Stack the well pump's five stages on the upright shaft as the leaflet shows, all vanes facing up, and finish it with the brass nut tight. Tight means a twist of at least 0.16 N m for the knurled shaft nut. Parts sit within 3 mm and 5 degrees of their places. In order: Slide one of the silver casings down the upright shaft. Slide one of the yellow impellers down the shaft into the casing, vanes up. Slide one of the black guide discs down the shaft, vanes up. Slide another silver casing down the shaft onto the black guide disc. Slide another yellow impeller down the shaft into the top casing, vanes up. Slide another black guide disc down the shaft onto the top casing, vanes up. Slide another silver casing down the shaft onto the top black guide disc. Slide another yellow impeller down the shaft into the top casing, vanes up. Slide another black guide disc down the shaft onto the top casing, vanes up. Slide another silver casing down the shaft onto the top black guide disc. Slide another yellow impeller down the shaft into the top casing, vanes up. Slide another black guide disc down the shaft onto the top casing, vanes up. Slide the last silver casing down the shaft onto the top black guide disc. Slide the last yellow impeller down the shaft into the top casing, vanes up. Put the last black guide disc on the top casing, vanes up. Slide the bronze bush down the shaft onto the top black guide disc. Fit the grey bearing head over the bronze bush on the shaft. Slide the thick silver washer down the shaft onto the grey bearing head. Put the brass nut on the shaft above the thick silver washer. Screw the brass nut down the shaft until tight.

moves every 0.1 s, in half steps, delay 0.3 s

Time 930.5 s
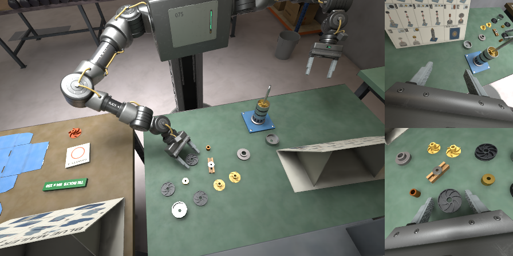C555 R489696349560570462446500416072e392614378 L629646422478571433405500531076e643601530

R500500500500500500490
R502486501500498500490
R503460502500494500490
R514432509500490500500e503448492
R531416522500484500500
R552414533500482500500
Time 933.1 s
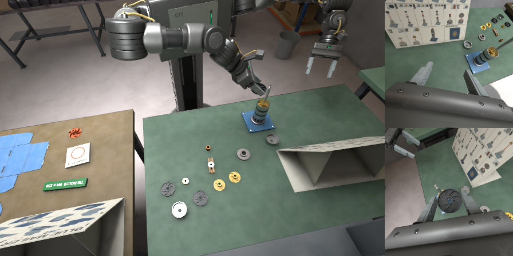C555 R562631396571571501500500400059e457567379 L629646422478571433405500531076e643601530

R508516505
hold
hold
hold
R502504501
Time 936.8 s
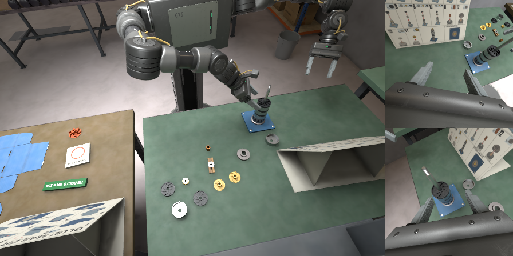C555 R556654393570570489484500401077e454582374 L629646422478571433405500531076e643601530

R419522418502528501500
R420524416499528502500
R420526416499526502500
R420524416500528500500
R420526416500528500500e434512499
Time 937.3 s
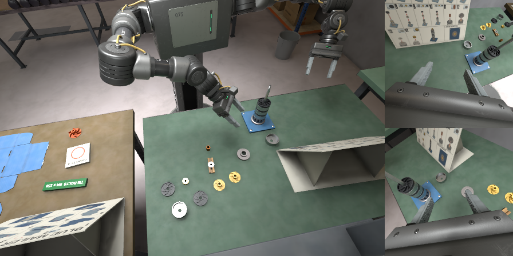C555 R536659372565571472460500408077e436584371 L629646422478571433405500531076e643601530

R420526416500528500500
R422524418500526500500
R422524418500526500500
R420524416499526502500
R420524416499526502500
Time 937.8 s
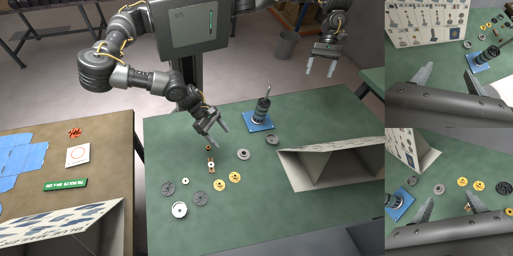C555 R516665351557571458440501420077e420588370 L629646422478571433405500531076e643601530

R420524416500524500500e456514505
R422524418498524499500e461512506
R421524419498524499500
R421526419500524500500
R421528419500524500500
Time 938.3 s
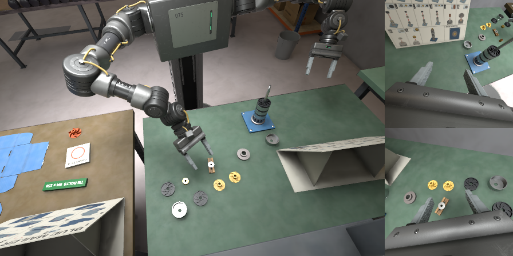C555 R496671330546571447424500435077e408593372 L629646422478571433405500531076e643601530

R425530417500526500500
R429536422500528500500
R443538433499526502500
R466540453499522502500
R487532473500514500500
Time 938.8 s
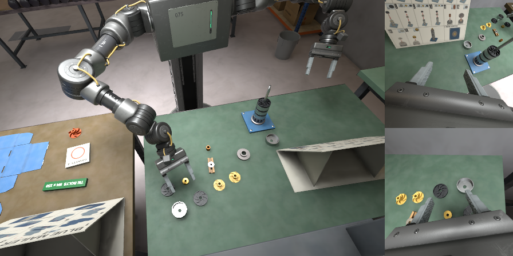C555 R477679310534571438412501453077e402599373 L629646422478571433405500531076e643601530

R496518488500508500500
hold
hold
R506512490
R511528476
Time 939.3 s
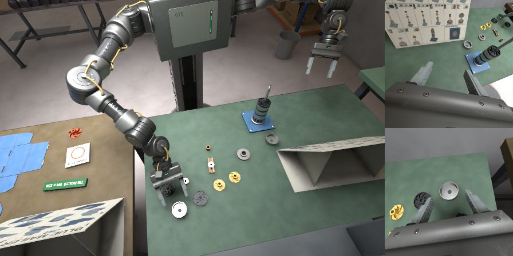C555 R473685303526571435407500463077e405603373 L629646422478571433405500531076e643601530

R513538468e538524493
R513536468e542524493
R513530473
R508522479498500499500
R505514489
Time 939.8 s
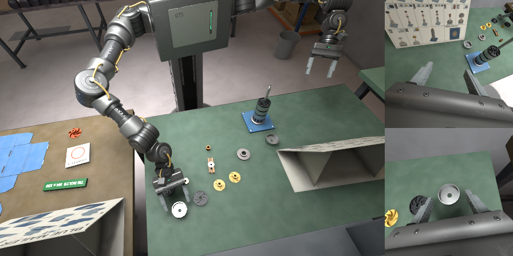C555 R475692297526571435407500463077e411608371 L629646422478571433405500531076e643602530

hold
hold
hold
R500498500500500500460
R498500499500500500460
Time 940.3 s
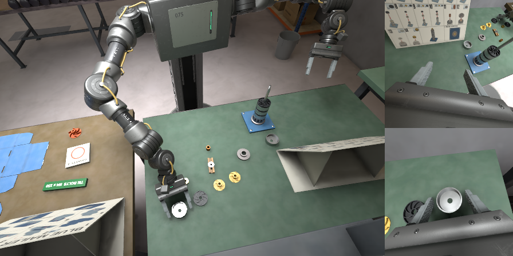C555 R476695294526571434407500463077e415611371 L629646422478571433405500531076e643601530

R498500499500500500460
R500500500500500500460
R500500500500500500460
R500500500500500500490
R501496503500498500490
R502474504500494500490
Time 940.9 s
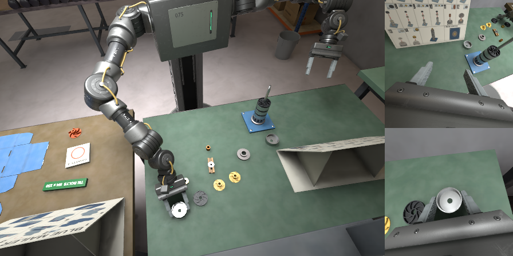C555 R476695294526571434407500463057e415611371 L629646422478571433405500531076e643601530

R508446510500488500500
R524424525500476500500
R541420547500468500500
R556424564500466500500
R566434572500468500500
R572442577500470500500e503456499
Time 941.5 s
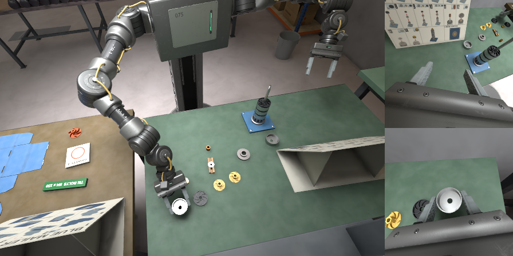C555 R479684298534571438412500452057e409602371 L629646422478571433405500531076e643601530

R573448579500472500500e510458499
R574450582502472501500e517458499
R574452582503474499500e520466498
R575452583501474498500e524466499
R574454585500474500500
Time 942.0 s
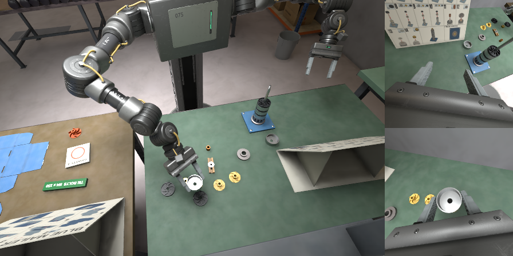C555 R496669316548570448427499431057e409591372 L629646422478571433405500531076e643601530

R574454582500474500500
R574452582500474500500
R574454582500474500500
R572452581500476500500e546464503
R572454581500476500500e549460505
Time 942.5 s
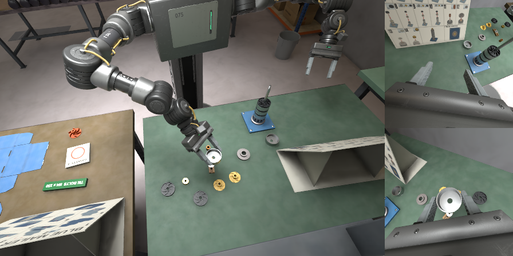C555 R514657337559571460444500417057e417582371 L629646422478571433405500531076e643601530

R572452581500476500500e552460507
R574452582500476500500e556462509
R572452584500476500500
R572454584502476501500
R572456581503478499500
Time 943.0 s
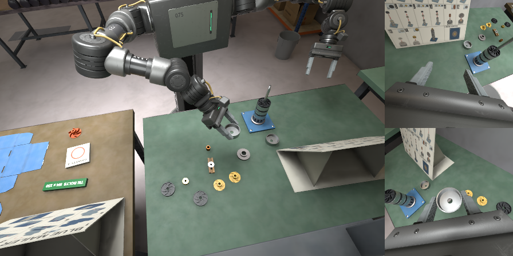C555 R532645357566571473463499407057e430573373 L629646422478571433405500531076e643601530

R572456581501478498500
R571456583500478500500
R572458584500478500500e568466527
R574464585500476500500
R574478585498476499500
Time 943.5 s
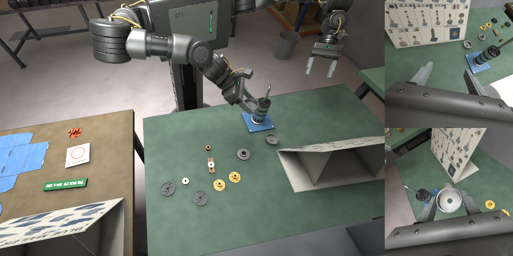C555 R551634378570571487482500402057e445566377 L629646422478571433405500531076e643601530

R572490581499476497500
R553510562501480498500
R532526539500486500500
R514522519
R504510505
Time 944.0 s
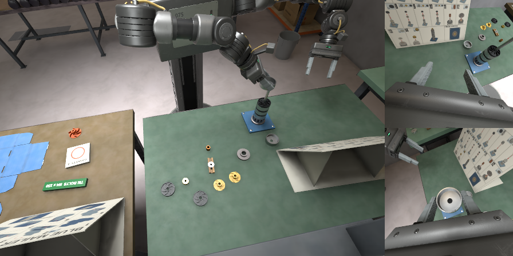C555 R569629398571571501502500400057e462564383 L629646422478571433405500531076e643601530

hold
hold
hold
R502508501
R503516502
R503522502
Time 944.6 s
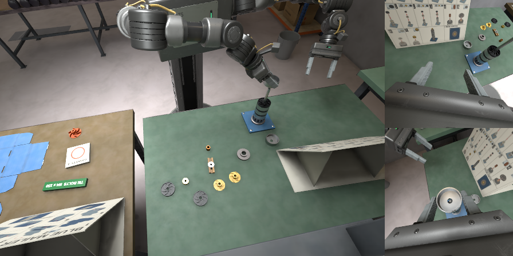C555 R572632402571571504506500400057e465566383 L629646422478571433405500531076e643601530

R502524501
R500528500
R500532500
R499536502
R499542502
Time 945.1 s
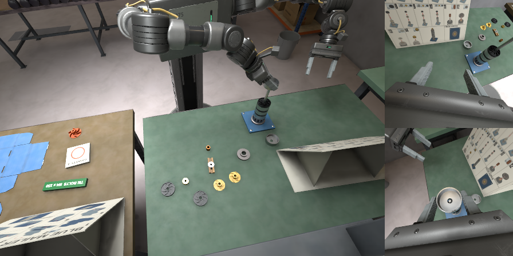C555 R573637402570571504506500400057e466570382 L629646422478571433405500531076e643601530

R498552499e506530494
R498562499
R499566502
R499560502
R499546502
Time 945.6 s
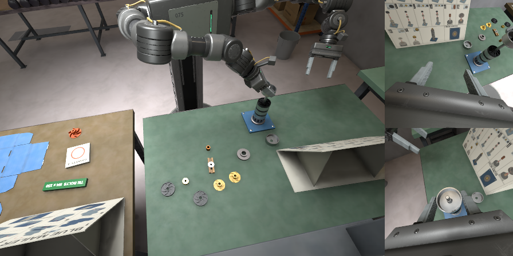C555 R572648402570571504506500400057e468577381 L629646422478571433405500531076e643601530

R498528499
R498514499
hold
hold
R500500500500500500519
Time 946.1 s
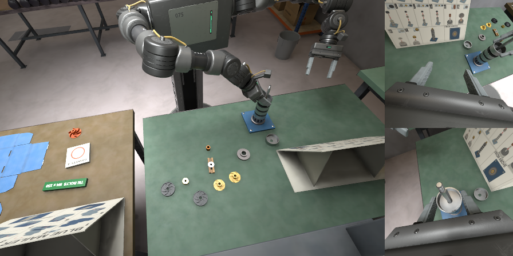C555 R572660402570571504506500400057e469585380 L629646422478571433405500531076e643601530

hold
hold
hold
R497496501
R483480497
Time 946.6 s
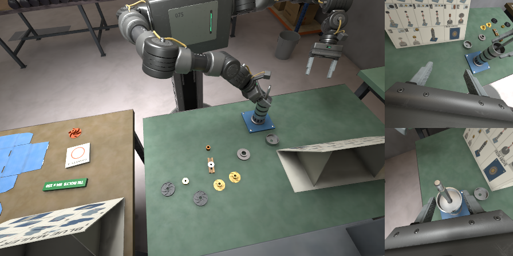C555 R572660402571571504506500400076e469586380 L629646422478571433405500531076e643601530

R466462490
R444456472500504500500
R431464449500506500500
R428488426500508500500e421486476
R434512413502508501500e422504477
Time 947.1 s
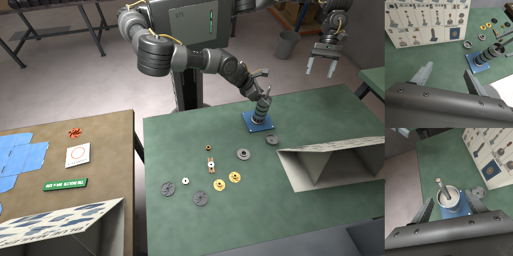C555 R567654400571571503505499400076e463581378 L629646422478571433405500531076e643601530

R442532409502506501500e435522480
R447538407500506500500
R447540405500506500500
R446540406500508500500
R446540406500506500500
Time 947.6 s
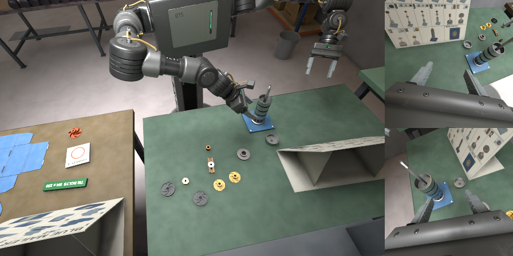C555 R551657379571571499499500400076e445582372 L629646422478571433405500531076e643601530

R447538407500506500500
R447538407500506500500
R447540407500508500500
R449540409
R447542407500506500500
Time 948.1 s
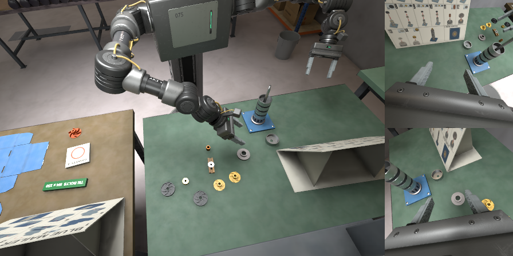C555 R537667356570571496494500400076e432591370 L629646422478571433405500531076e643601530

R452546411498506499500
R457550418500508500500
R476550440500506500500
R493544467500504500500
R503530488
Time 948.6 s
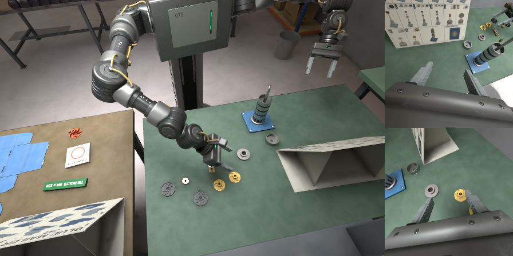C555 R525678333570571492489500401076e428600370 L629646422478571433405500531076e643601530

hold
hold
hold
hold
R513514499500502500460
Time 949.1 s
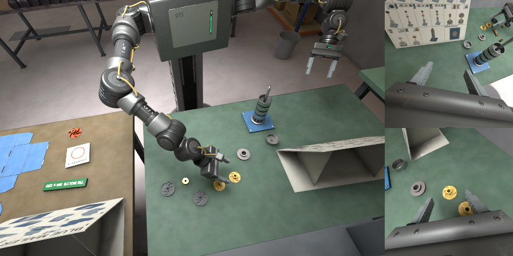C555 R525684329570571491487500401076e431605370 L629646422478571433405500531076e643601530

R527530498500500500460
R539540499500500500460
R538538496
R531532496498502499474
R523524498
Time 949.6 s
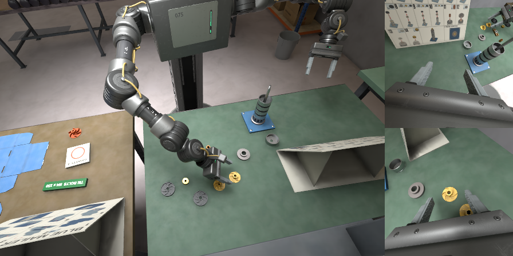C555 R529689329570571491487501401061e436609371 L629646422478571433405500531076e643601530

R513512499
R506504499500500500500
R500500500
hold
hold
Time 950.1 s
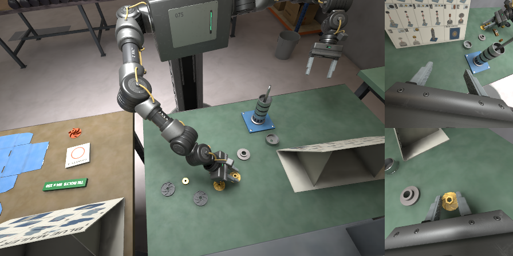C555 R534694328570570490487500401035e443614372 L629646422478571433405500531076e643601530

hold
hold
R500500500500500500466
hold
hold
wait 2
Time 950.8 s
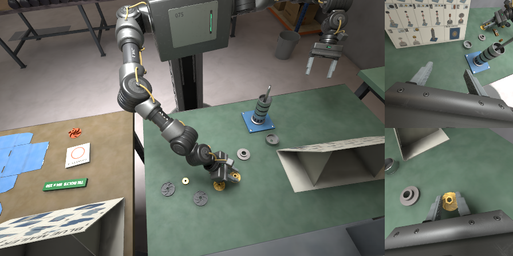C555 R534694328570571491487500401018e442614372 L629646422478571433405500531076e643601530

hold
R500486500500498500500
R501462503500494500500
R506434513500488500500
R516414531500478500500e498430492
R524408548500472500500
R533414564500472500500
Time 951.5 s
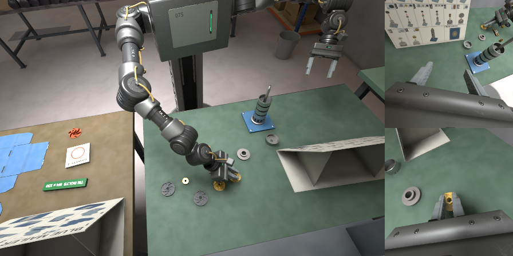C555 R534689328571570492489500401016e441609371 L629646422478571433405500531076e643601530

R537422576502472501500
R540426580502474501500
R541428581500474500500
R542428583500474500500
R540430582500474500500
